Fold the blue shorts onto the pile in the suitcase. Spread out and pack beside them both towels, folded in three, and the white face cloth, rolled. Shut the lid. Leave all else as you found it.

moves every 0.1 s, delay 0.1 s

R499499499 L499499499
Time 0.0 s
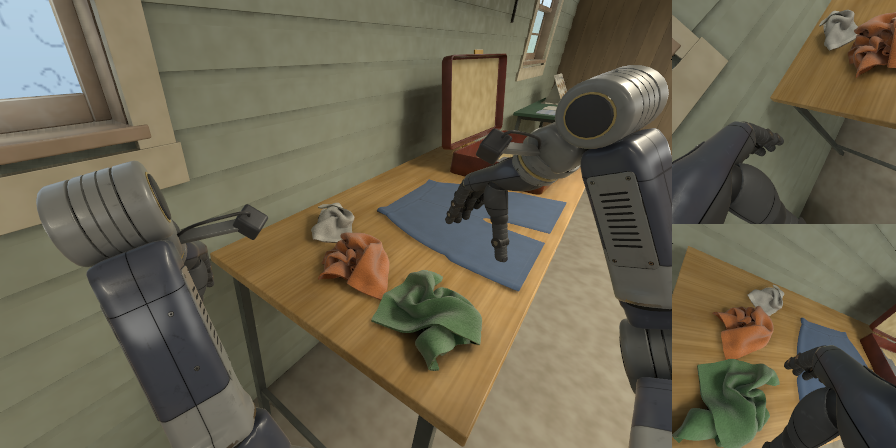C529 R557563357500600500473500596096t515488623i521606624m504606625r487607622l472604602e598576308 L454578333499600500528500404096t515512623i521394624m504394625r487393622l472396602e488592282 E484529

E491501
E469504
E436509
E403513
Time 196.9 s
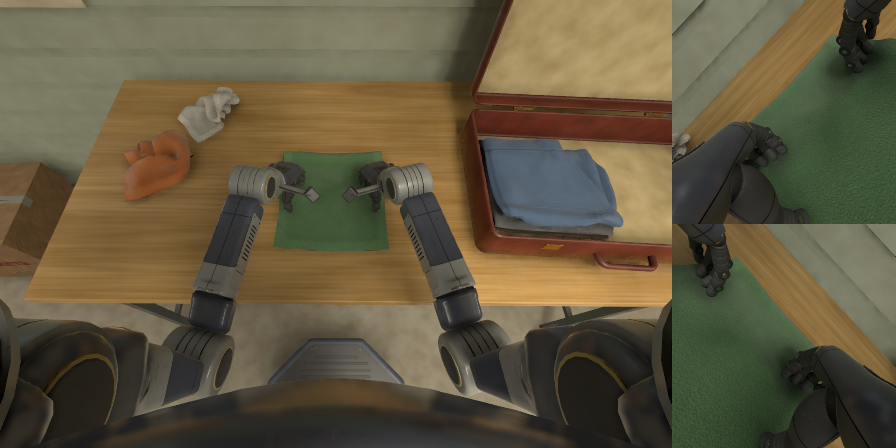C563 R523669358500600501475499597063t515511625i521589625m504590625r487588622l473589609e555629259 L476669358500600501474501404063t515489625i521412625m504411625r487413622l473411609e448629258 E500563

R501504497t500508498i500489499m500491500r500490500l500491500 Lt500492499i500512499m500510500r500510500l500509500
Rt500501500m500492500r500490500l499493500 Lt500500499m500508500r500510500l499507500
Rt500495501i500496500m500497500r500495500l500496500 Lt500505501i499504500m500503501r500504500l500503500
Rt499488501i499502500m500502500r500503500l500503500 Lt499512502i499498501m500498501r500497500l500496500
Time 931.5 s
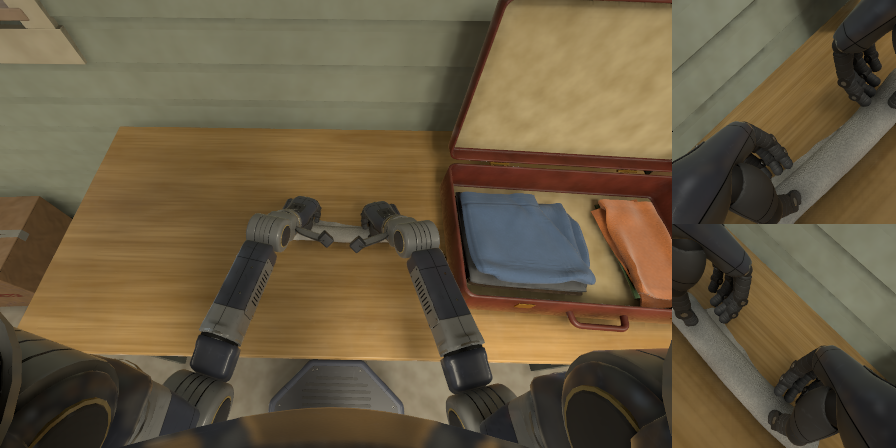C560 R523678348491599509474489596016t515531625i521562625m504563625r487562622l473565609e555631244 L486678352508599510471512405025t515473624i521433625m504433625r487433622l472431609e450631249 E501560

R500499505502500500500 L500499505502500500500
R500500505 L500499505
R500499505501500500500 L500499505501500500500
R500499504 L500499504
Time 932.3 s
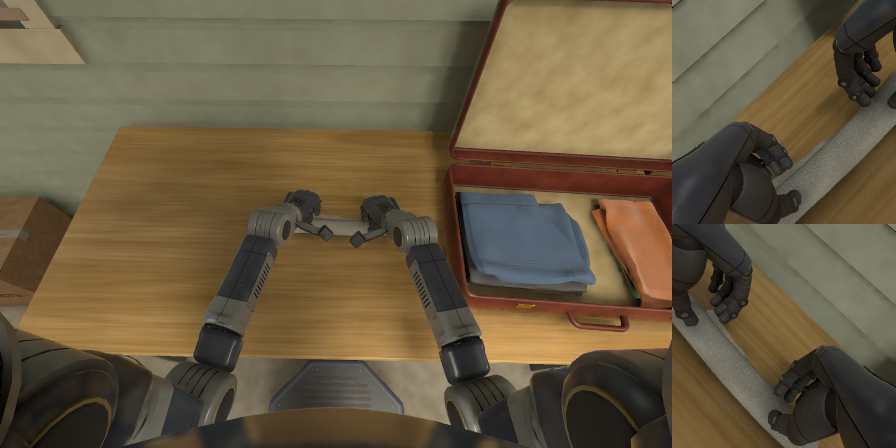C560 R523678353491599513474485595016t515531625i521562625m504563625r487562622l473565609e555631247 L487678357509599513471515406025t515473624i521433625m504433625r487433622l472431609e451630252 E501560

R500500502 L500499503
R500499502 L500499503
R500499503 L500499502
L500499501
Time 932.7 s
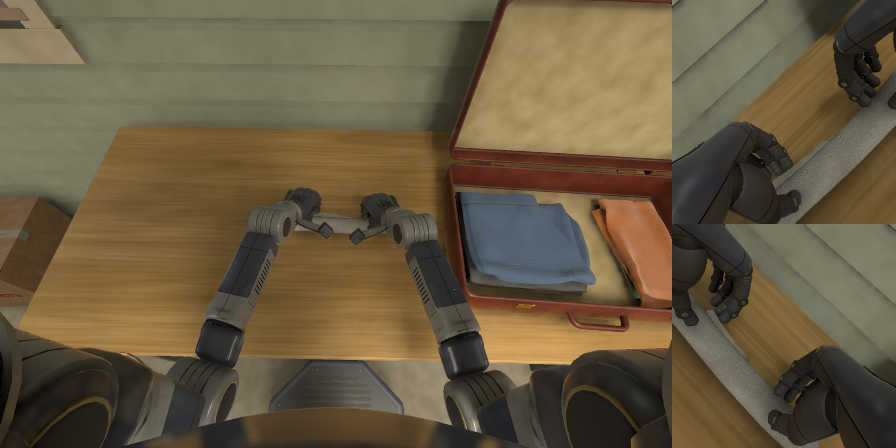C560 R523677355491599513474485595016t515531625i521562625m504563625r487562622l473565609e555631249 L487678359509599513471515406025t515473624i521433625m504433625r487433622l472431609e451630254 E501560

hold
hold
hold
R500499500 L500499500
R500499501 L500499501
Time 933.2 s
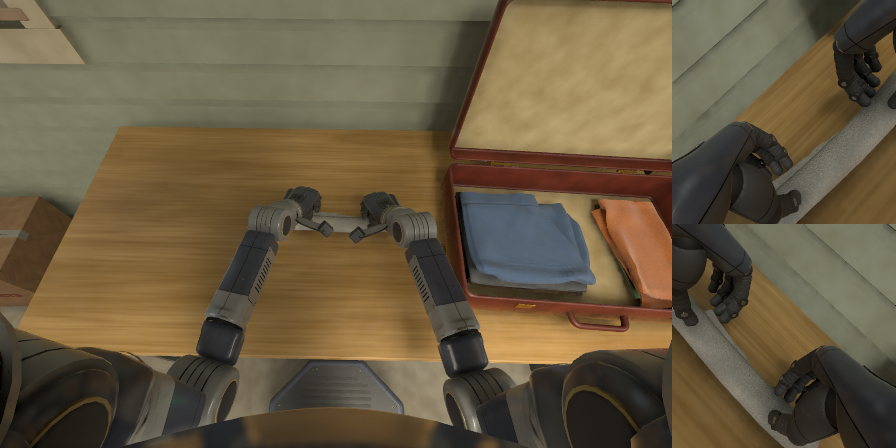C560 R523677356491599513474485595016t515531625i521562625m504563625r487562622l473565609e555631249 L487678359509599513471515406025t515473624i521433625m504433625r487433622l472431609e451630254 E501560

R500499503 L500499502
R500500503 L500499503
R500500503 L500498504
R500499504 L500498505
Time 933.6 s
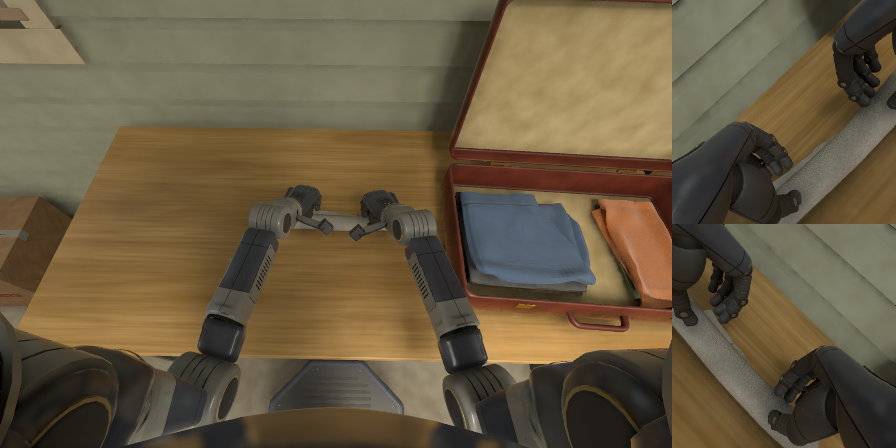C560 R523678357491599513474485595016t515531625i521562625m504563625r487562622l473565609e555630250 L487677361509599513471515406025t515473624i521433625m504433625r487433622l472431609e452630255 E501560

R500498505 L500499505
R500499505 L500499504
R500499504 L500499504
R500499504 L500499504
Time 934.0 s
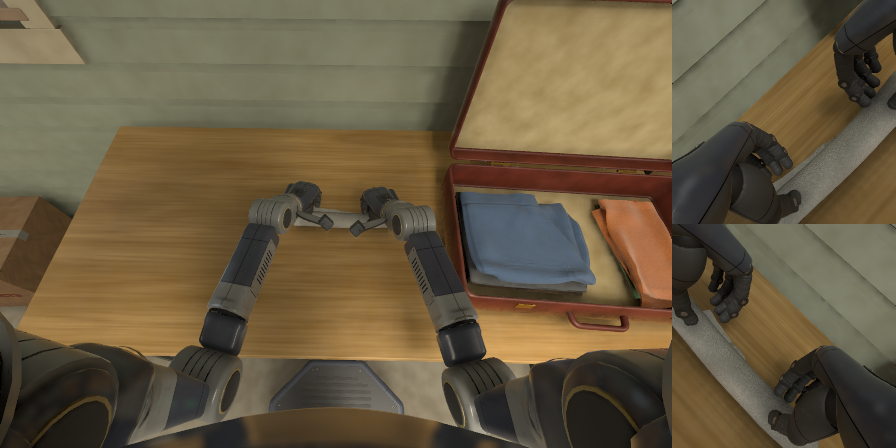C560 R524677359491599513474485595016t515531625i521562625m504563625r487562622l473565609e555630252 L487677363509599513471515406025t515473624i521433625m504433625r487433622l472431609e452630257 E501560

R500499504 L500499504
R500499504 L500499503
L500499503
R500499501 L500499502
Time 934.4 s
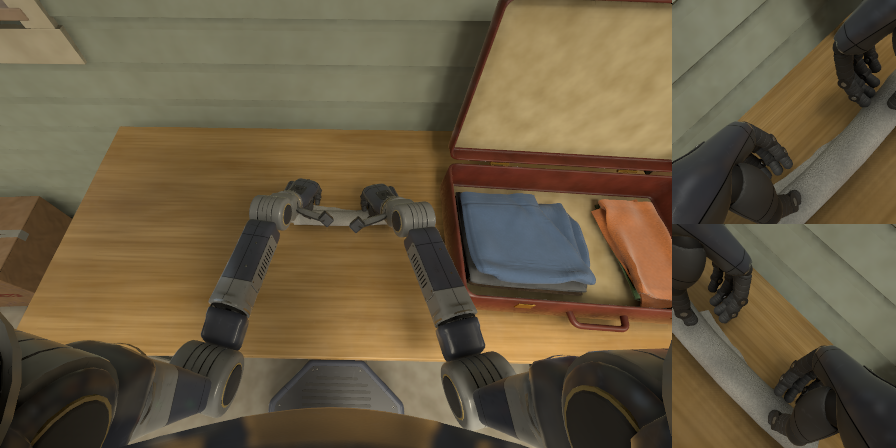C560 R524677362491599513474485595016t515531625i521562625m504563625r487562622l473565609e555630254 L487677365509599513471515406025t515473624i521433625m504433625r487433622l472431609e452630259 E501560

R500499501
hold
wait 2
R500498499501500500500t500499500i500501500r500501500l500501500
R500497499t500498500i500502500m500501500r500502500l500502500
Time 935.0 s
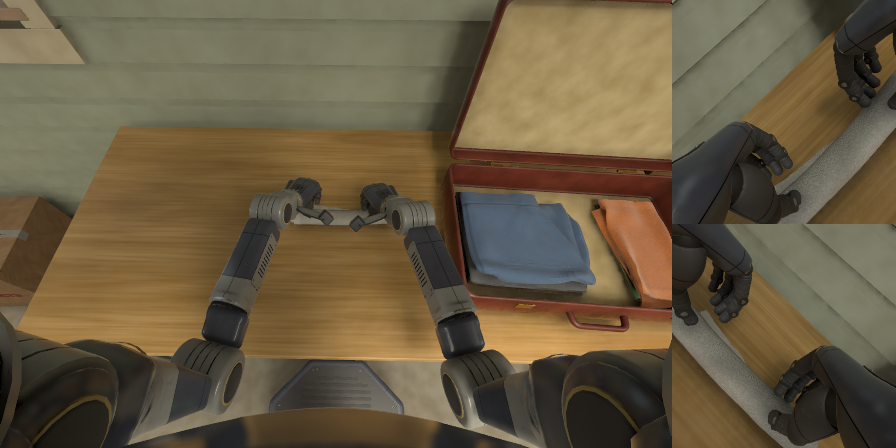C560 R524677362491599514474485595016t515531625i521562625m504563625r487562622l473565609e555630255 L487677366509599513471515406025t515473624i521433625m504433625r487433622l472431609e453629260 E501560

R501496500501501500500
R501496500501501500500t500497499i500503500m500503500r500503500l500502500
R500496500l500502500
R501496499502501500500t500497500i500503500m500504500r500504500l500503500
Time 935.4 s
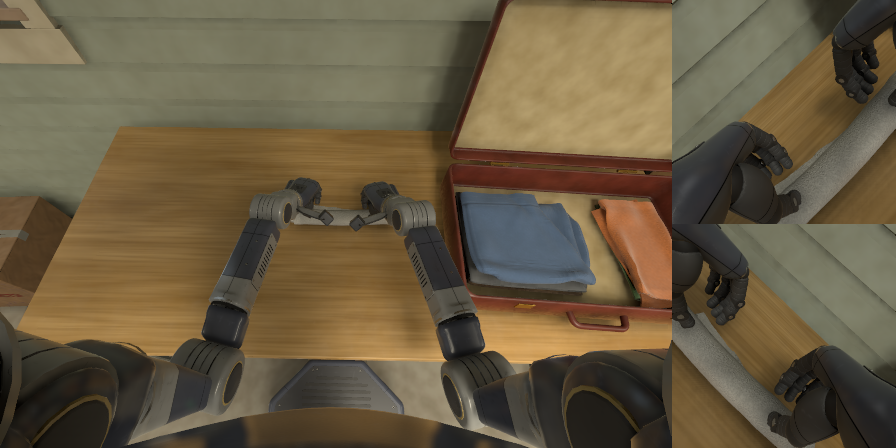C560 R524676362491598515475483595020t515529624i521564625m504564625r487565622l473567609e555630254 L487677366509599513471515406025t515473624i521433625m504433625r487433622l472431609e453629260 E501560

R501496500t500497500i500503500l500503500
R501498500502501500500t500495500i500505500m500505500r500505500l500505500
R502499499503502501500t500495500i500505500m500505500r500505500l500505500
R503500498503502501500l500504500
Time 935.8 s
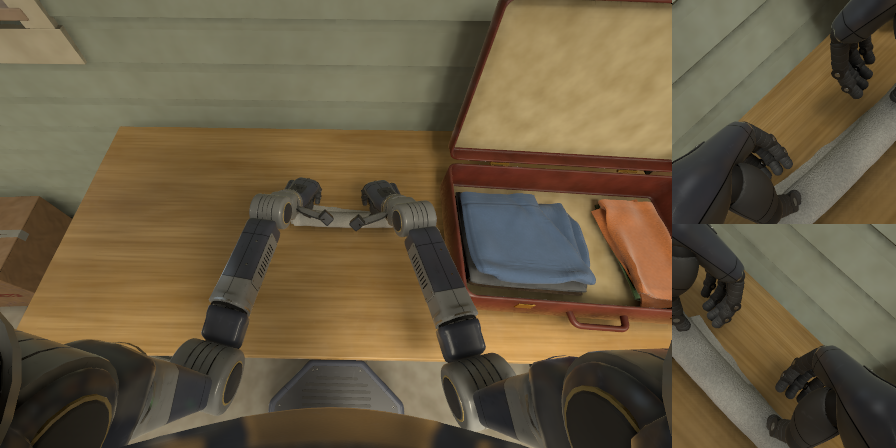C560 R524674363492598518476481595028t515525624i521569625m504569625r487569622l472571609e555630254 L487677366509599513471515406025t515473624i521433625m504433625r487433622l472431609e453629260 E501560

R504500498504503502500t500493500i500507500m500507500r500507500l500507500
R505501498504503502500t500496500i500504500m500504500r500504500l500504500
R506502497504503502500t500492500i500508500m500508500r500508500l500507500
R506502498504504503500t500496500i500503500m500503500r500503500l500503500
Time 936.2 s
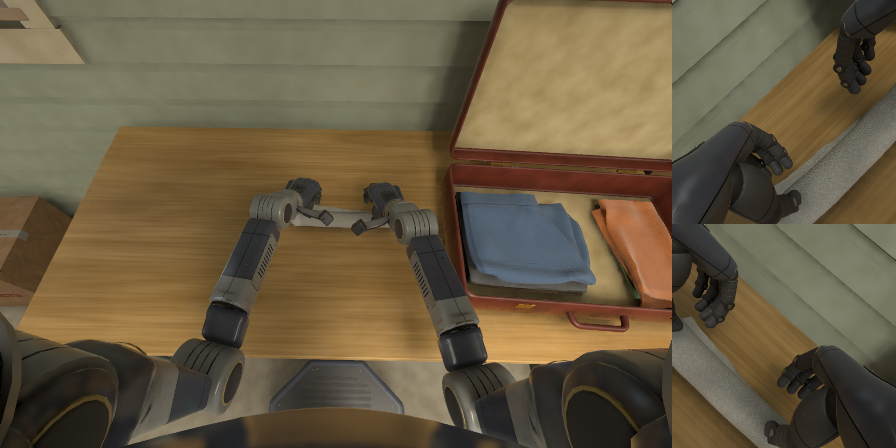C560 R526675362490597523480475595042t515519624i521576625m504576625r487576622l472578609e555630250 L487677366509599513471515406025t515473624i521433625m504433625r487433622l472431609e453629260 E501560

R505503497504504503500t500493500i500506500m500506500r500506500l501505500
R504505496504504502500t500497500i500503500m500503500r500503500l500503500
R504506497504504502500t500495500i500505500m500505500r500505500l500505500
R504506497504503502500m500503500
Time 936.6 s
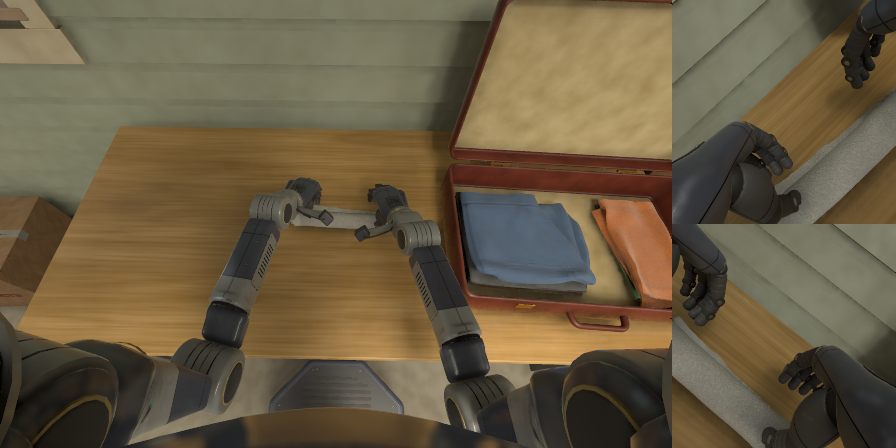C560 R528676362488595530487469594055t515512624i521582625m504582625r487583622l473584609e555631246 L487677366509599513471515406025t515473624i521433625m504433625r487433622l472431609e453629260 E501560

R503506498503502501500t500496500
R502506498502501501500i500501500l500501500
R501505499
R501505499501501500500
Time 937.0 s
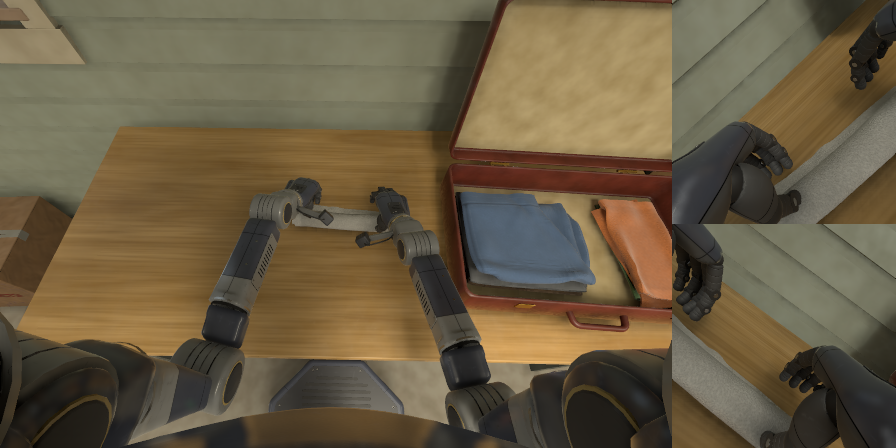C560 R529679362486593534491464593061t515509624i521585625m504585625r487585622l472588609e555631244 L487677366509599513471515406025t515473624i521433625m504433625r487433622l472431609e453630260 E501560

R500506499l500499500
R500505499501500500500t500499500i500499500r501499500l500500499
R500503500l500499500
R500503499
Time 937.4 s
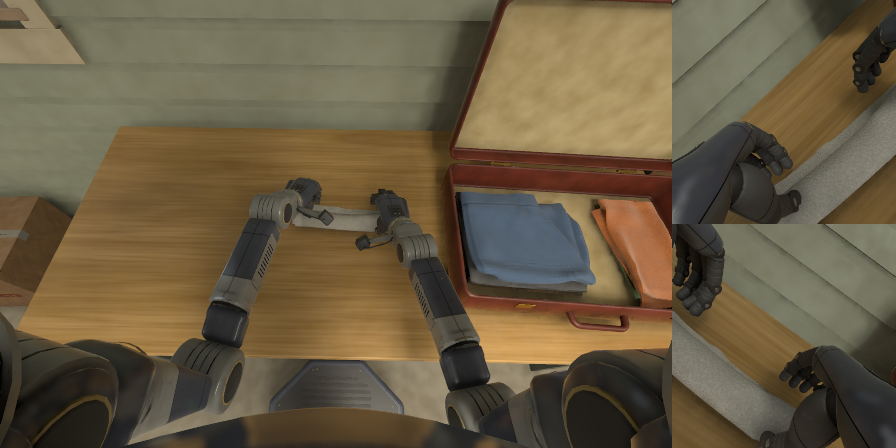C560 R529681362487592536492463593061t515508624i521585625m504585625r488585622l472587609e555631244 L487677366509599513471515406025t515473624i521433625m504433625r487433622l472431609e453630260 E501560

Rt499500501
hold
hold
R500500499t500503500i500498500m500499500r500494500l500494500
R500499499499500500500t500507499i500496500m500498500
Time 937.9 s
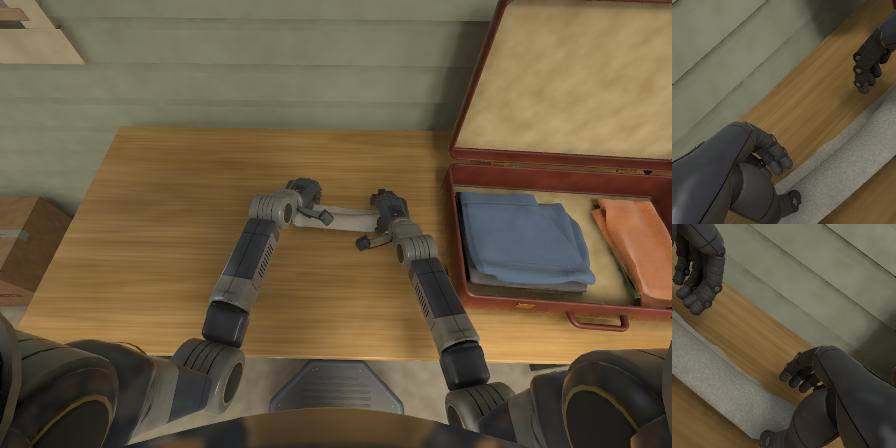C560 R529681362486593536492463593060t515509625i521584625m504585625r488585622l472587609e555631244 L487677366509599513471515406025t515473624i521433625m504433625r487433622l472431609e453630260 E501560

R500497498t500502499i500498500m500497500r500499500l500499500
R500495498499500500500t500502500i500497500r500497500l500497500
R499495497t499500500m500497500r500501500l500501500 L500499499
R499495496t500504500m500499500r500496500l500497500
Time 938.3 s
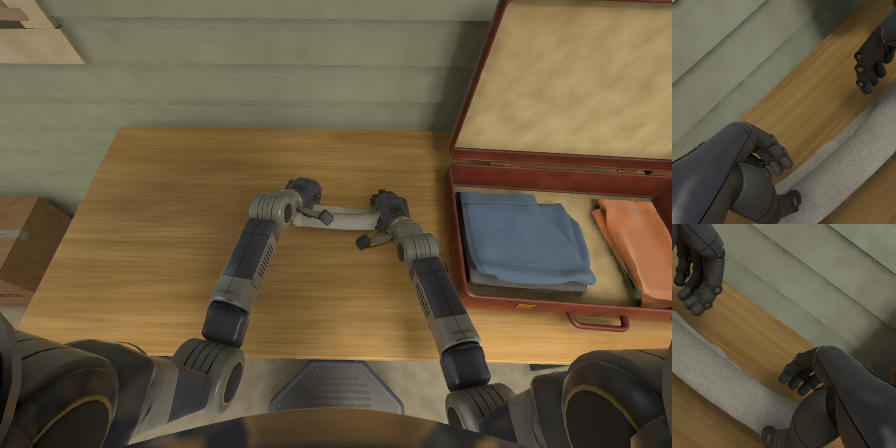C560 R529681361487593534492465593053t516513624i521581625m504582625r488580622l472582610e555631244 L487677366509599513471515406025t515473624i521433625m504433625r487433622l472431609e453629260 E501560

R499497495t500509499i500496500m500498500l500497500
R499498495t500501500i500499500m500499500
R499499493t500504500i500496500m500497500r500496500l500496500
R499500491t500497500i500499500m500497500r500501500l500502500
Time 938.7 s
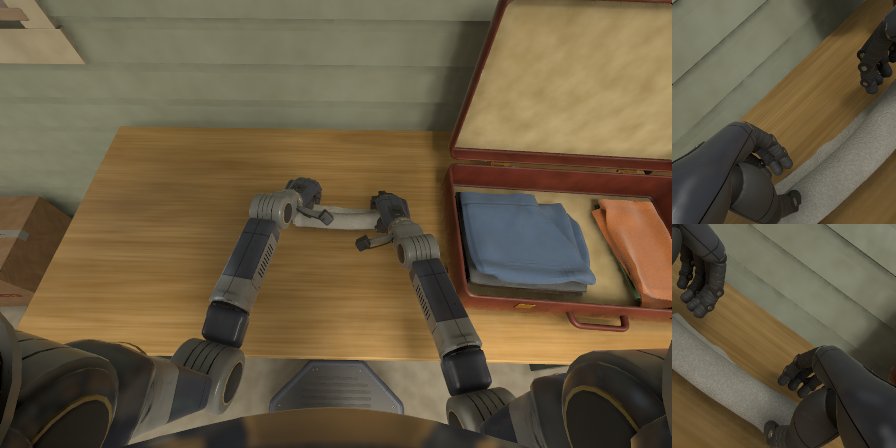C560 R529679359487593534492465593046t515518624i521578625m504580625r488576622l472578610e555631241 L487677366509599513471515406025t515473624i521433625m504433625r487433622l472431609e453629260 E501560

R499500489t500498500
R499500490i500501500
R499501492
R499501495501500500500
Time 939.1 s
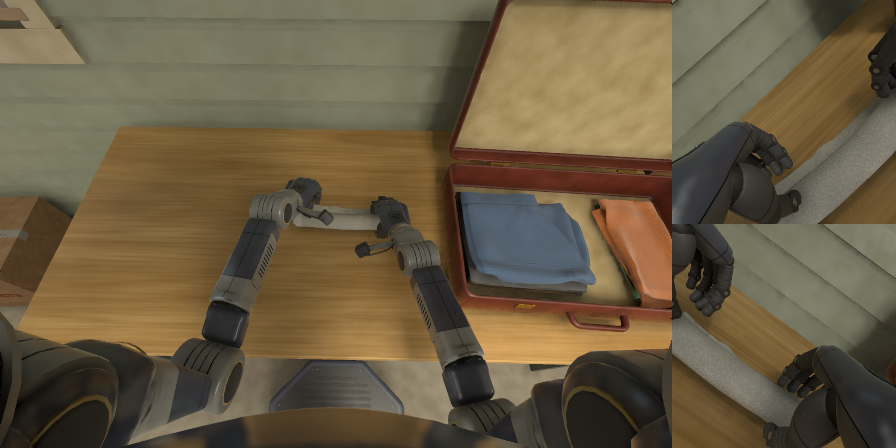C560 R529680355487593534492465593045t515517624i521576625m504577625r488577622l472580610e555630238 L487677366509599513471515406025t515473624i521433625m504433625r487433622l472431609e453629260 E501560

R499501496502500500500
R499502496502500500500l500499500
R499503497502500500500
R500503498502500500500
